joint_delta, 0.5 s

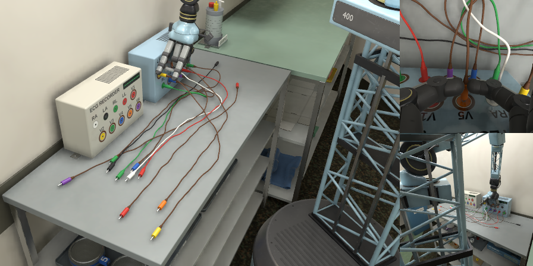R joints 75 61 17 101 -25 18 -80, 404 -571 104, 14 0 -99, 78 61 11, 3, tips 0 -15 156, 30 114 166, 0 11 159, -30 123 159. Torso joints 756. Base. Camera 1052 678 790, -42 -70 -57, -87 49 4

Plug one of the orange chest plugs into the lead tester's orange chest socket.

R499499500498499491501497t500520486i500510492m500468475r500508493 B500500500
